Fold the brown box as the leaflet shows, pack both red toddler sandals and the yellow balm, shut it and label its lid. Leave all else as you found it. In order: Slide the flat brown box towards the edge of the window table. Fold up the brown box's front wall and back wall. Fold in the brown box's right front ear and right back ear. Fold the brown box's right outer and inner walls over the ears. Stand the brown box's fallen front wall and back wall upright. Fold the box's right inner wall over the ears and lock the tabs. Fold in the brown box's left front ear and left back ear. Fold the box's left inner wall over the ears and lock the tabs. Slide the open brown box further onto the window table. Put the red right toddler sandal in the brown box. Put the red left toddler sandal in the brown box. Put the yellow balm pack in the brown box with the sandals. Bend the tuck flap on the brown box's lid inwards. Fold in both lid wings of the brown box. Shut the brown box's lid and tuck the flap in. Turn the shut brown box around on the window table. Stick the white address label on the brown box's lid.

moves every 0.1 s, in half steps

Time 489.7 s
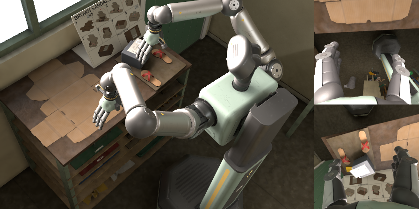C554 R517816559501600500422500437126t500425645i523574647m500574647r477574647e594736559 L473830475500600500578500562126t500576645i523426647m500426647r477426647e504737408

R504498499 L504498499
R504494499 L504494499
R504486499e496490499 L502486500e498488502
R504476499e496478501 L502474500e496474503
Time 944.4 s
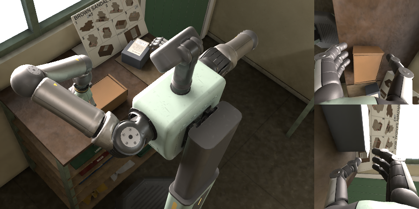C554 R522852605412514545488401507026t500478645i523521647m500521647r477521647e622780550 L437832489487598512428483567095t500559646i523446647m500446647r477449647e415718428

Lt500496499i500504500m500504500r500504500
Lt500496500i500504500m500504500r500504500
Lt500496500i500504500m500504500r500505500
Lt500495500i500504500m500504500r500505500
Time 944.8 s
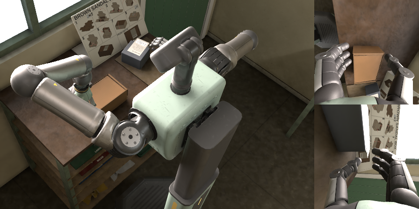C554 R522852605412514545488401507026t500478645i523521647m500521647r477521647e622780550 L437832489487598512428483567087t500555645i523450647m500450647r477453647e415718428

Lt500495500i500504500m500504500r500505500
Lt500495500i500504500m500504500r500505500
Lt500496500i500504500m500504500r500505500
Lt500496500i500504500m500504500r500505500
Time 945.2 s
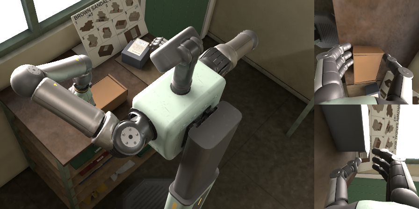C554 R522852605412514545488401507026t500478645i523521647m500521647r477521647e622780550 L437832489487598512428483567078t500550645i523454647m500454647r477459647e415718428

Lt500496500i500505500m500505500r500505500
Lt500496500i500505500m500505500r500505500
Lt500496500i500505500m500505500r500505500
Lt500496500i500505500m500505500r500505500
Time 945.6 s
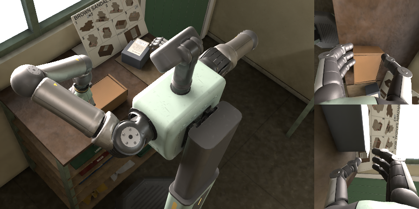C554 R522852605412514545488401507026t500478645i523521647m500521647r477521647e622780550 L437832489487598512428483567068t500546645i523460647m500460647r477465647e415718428

Lt500496500i500505500m500505500r500505500
Lt500495500i500505500m500505500r500505500
Lt500495500i500505500m500505500r500505500
Lt500495500i500505500m500505500r500506500
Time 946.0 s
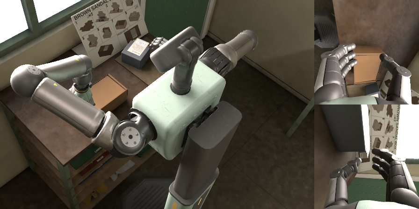C554 R522852605412514545488401507026t500478645i523521647m500521647r477521647e622780550 L437832489487598512428483567058t500542645i523465647m500465647r477470647e415718428

Lt500495500i500505500m500505500r500506500
Lt500495500i500506500m500506500r500506500
Ri500499500r500499500 Lt500495500i500506500m500506500r500506500
R487498504t500504500i500496500m500496500r500496500 Lt500495500i500506500m500506500r500506500
